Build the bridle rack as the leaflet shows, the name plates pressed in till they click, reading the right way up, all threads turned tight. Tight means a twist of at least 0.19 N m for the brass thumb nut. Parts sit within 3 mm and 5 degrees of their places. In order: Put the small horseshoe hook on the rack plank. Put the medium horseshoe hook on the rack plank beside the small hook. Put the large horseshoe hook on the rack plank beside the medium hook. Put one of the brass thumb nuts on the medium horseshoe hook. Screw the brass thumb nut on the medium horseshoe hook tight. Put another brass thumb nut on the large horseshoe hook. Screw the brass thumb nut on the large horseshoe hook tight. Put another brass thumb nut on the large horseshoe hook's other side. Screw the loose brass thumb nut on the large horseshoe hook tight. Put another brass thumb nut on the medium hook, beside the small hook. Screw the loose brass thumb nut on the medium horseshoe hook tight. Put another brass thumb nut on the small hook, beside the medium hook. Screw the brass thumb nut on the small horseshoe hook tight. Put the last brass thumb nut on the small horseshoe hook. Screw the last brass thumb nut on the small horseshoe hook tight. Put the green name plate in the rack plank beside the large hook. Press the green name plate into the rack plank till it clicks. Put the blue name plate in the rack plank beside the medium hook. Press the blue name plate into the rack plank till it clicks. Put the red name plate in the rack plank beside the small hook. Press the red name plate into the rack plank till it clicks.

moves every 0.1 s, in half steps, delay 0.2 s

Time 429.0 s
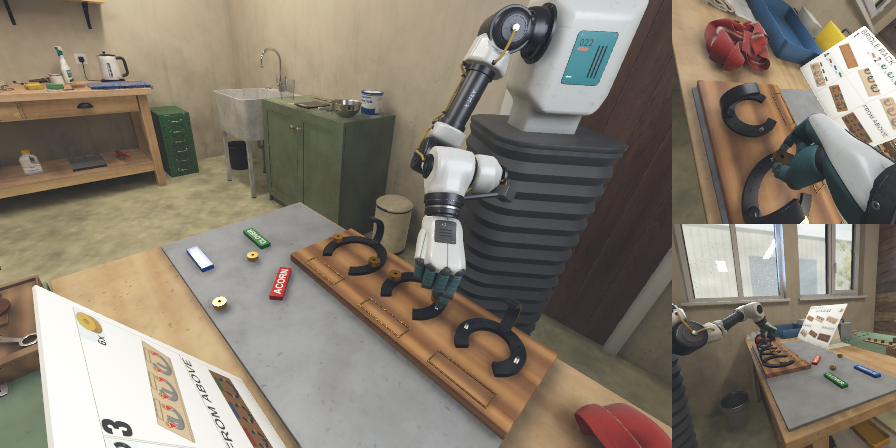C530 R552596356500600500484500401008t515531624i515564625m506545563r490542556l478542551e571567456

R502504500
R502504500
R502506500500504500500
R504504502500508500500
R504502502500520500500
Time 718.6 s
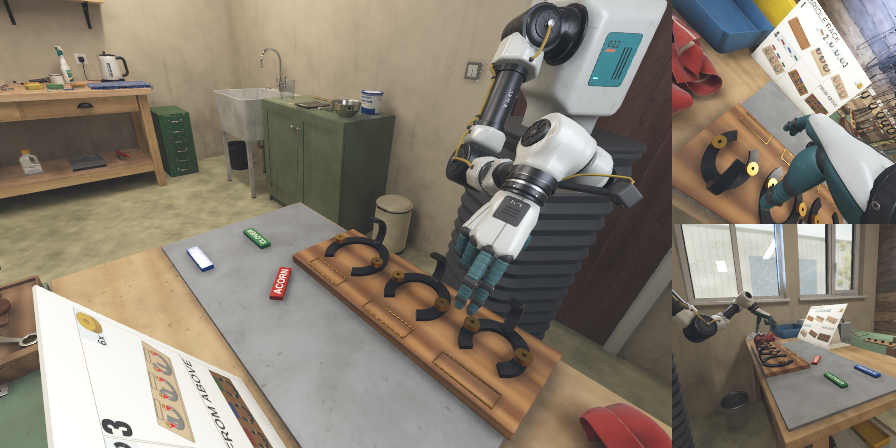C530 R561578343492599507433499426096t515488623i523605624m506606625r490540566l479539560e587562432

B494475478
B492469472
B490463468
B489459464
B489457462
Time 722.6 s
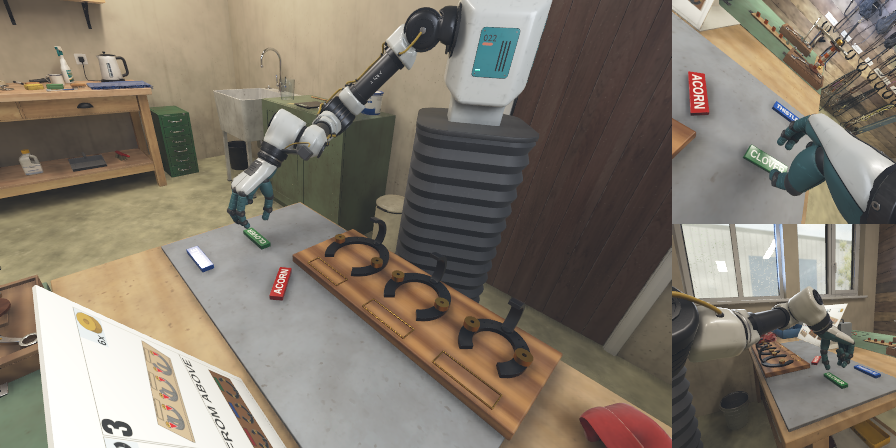C530 R458595416500600500425500434038t515520624i524573625m506574625r490540566l479539559e505553509

R502498498
hold
R502498498
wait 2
R502510500
R502524500
R502540500
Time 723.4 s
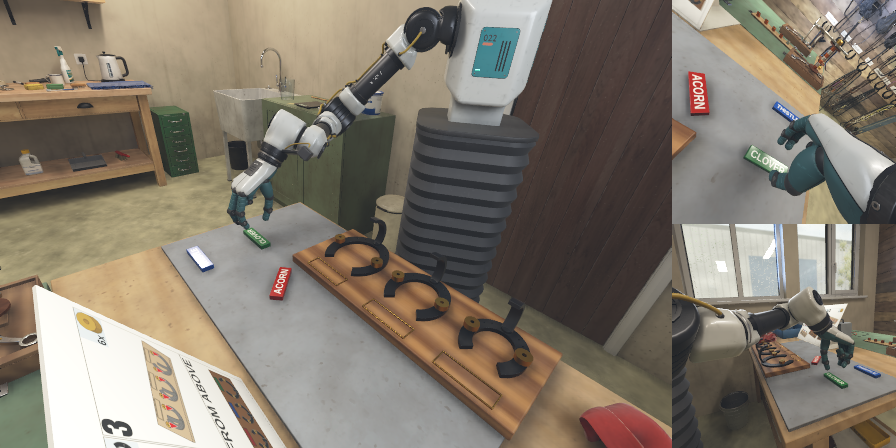C530 R458595416500600500425500434040t515519624i524574625m506574625r490540566l479539559e506553508

R502544500
R502540498
R502528498
R500514500
R502506500
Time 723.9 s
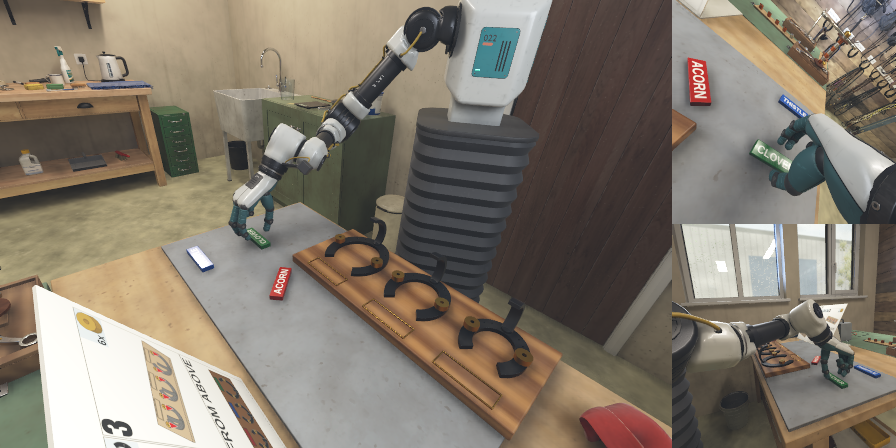C530 R458604416500600500425500434040t515519624i524574625m506574625r490540566l479539559e510557506

hold
hold
hold
Rt500505500i500495500m500495500
hold
Rt500505500i500495500m500495500
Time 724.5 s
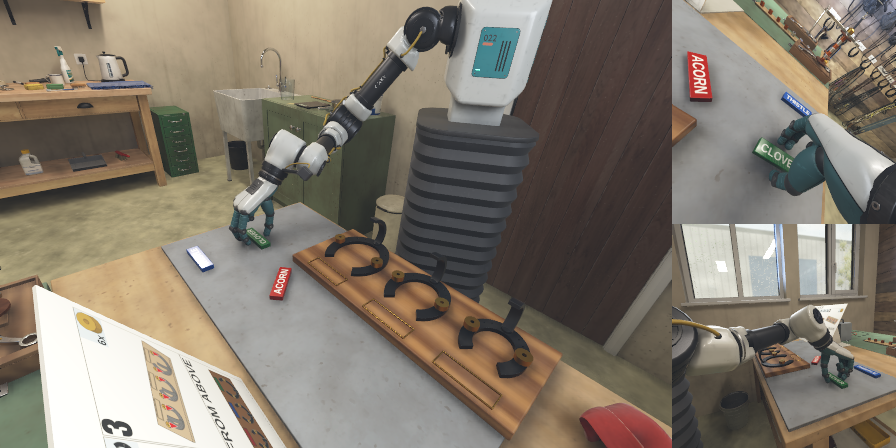C530 R458607416500600500425500434040t515519624i524574625m506574625r490540566l479539559e511558506

Rt500504500i500495500m500495500
Rt500504500i500495500m500495500
Rt500504500i500495500m500495500
Rt500504500i500495500m500495500
Rt500502499i500498499m500499499
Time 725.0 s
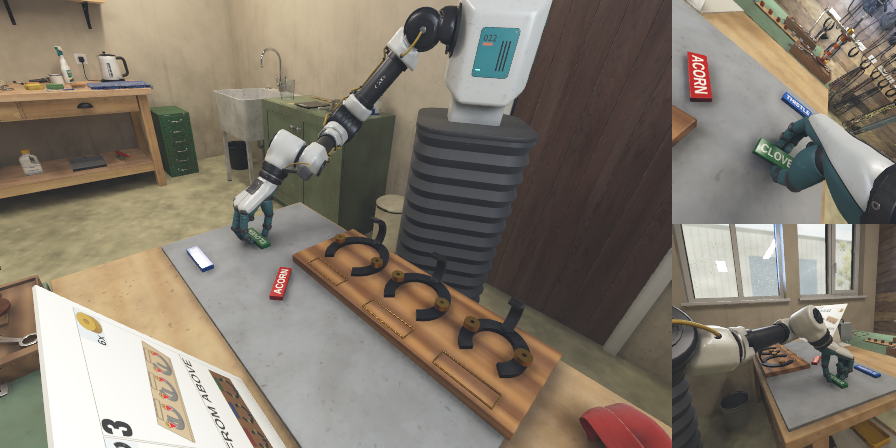C530 R458607416500600500425500434025t515526624i524566625m506567625r490540566l479539559e511558506

Rt500509497i499496498m500497498r500500499l500500499
Rt501516495i499494498m500494497r500500497l500500497
R502494500t502518495i499493498m500493497
R502474500t502516496i499492498m500492497r500500497l501500497
R510452494r500500497l501501498
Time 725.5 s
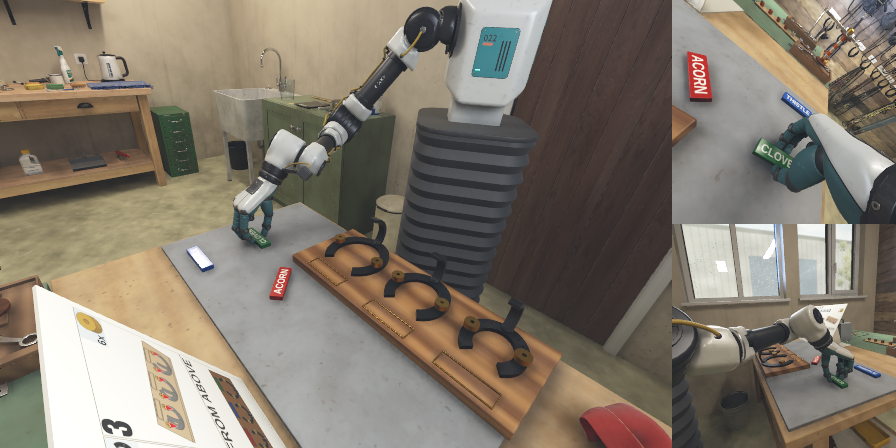C530 R458607416500600500425500434022t515528624i524564625m506565625r490540565l479539558e511558506

R544442468m499492497l501501498
R585450438r500500497l500500498
R614460415500498500500
R623468408r500501497l500500498
R623474406
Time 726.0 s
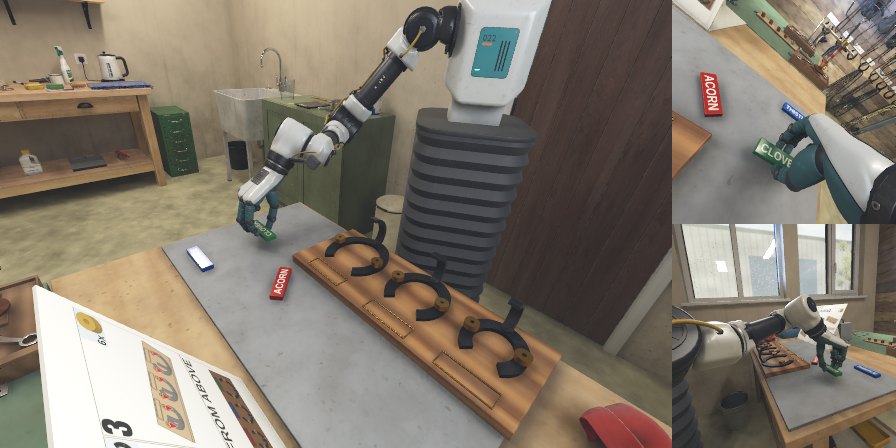C530 R465598411500600500425500434021t515528624i524564625m506565625r490540560l479540554e514560502

R619480410500498500500
R604490423r500501498l500501499
R585498438
R560510459
R539518474r499501499l500501499
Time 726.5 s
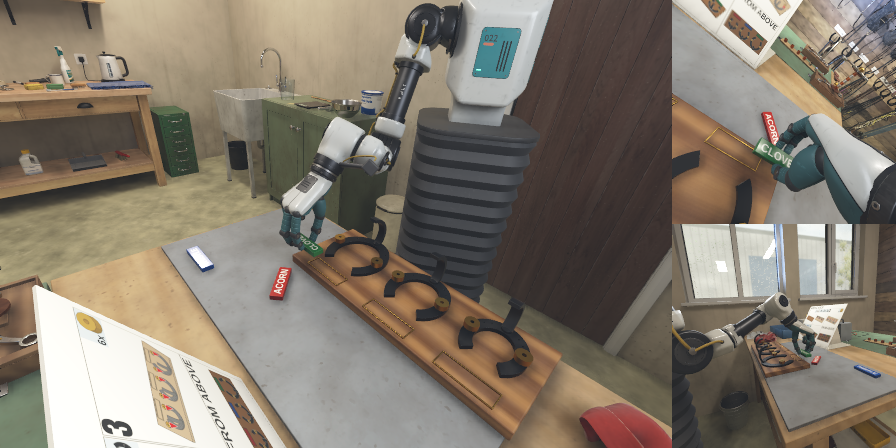C530 R492593390500600500426500433021t515528624i524564625m506565625r490541557l479540552e542570477

R519522489
R508516496
R502508500
R502504502
hold
